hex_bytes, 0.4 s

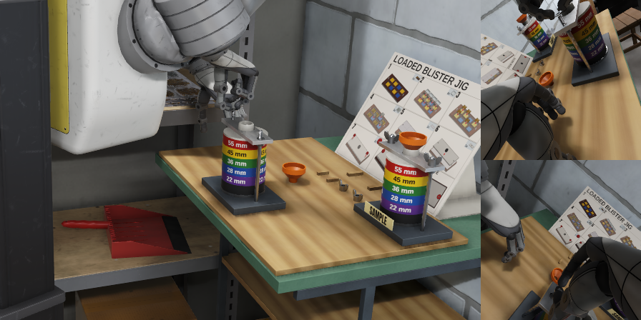R 13 494 1661, 3 100 2, 83 -4 56, 1, tips 18 39 122, 19 64 124, 7 48 68, -11 46 60. L -24 601 1823, 0 100 0, -81 0 59, 64, tips 12 -11 134, 25 -91 136, 7 -91 135, -11 -92 131. Base. Camera 685, 2 34 94, 100 -6 0

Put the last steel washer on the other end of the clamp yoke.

7FF7FC85C800800800FFF800800800800800800800800800800800800800800800800800800612800800800800800800800800800800800800800800800
